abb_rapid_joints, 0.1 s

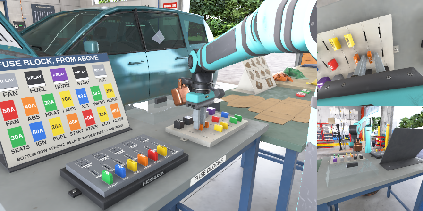R joints 46 -3 110 0 73 -36, 442 -401 38, 0 0 -100, 19 98 0, 24. Camera 123 389 354, 51 -81 -28, -85 -53 1
MoveAbsJ [46.5,-3.2,109.7,0.0,73.5,-35.8], vmax, fine, tool0;
g_MoveTo 23.6;

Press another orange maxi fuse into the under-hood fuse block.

g_MoveTo 0.0;
